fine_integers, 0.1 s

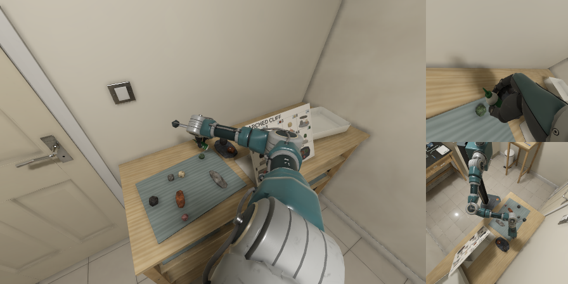R 489 -573 107, 6 0 -100, 32 -95 2, 25, tips 15 27 124, 24 66 126, 6 66 125, -10 43 56, -22 42 51. Base. Head -57 41. Camera 98 -77 672, 41 -63 -66, -84 -54 0
48944,-57254,10735,30842,5148,845,2463,1529,2664,12436,2415,6648,12568,617,6607,12541,-1035,4302,5575,-2187,4164,5137,0,0,0,-9999,7201

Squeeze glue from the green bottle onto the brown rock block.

51279,-54932,10787,30686,4545,4561,1012,1638,4456,11941,2279,5718,12330,630,5719,12222,-1058,4337,5548,-2145,4158,5137,11,-17,-2,-9978,7199
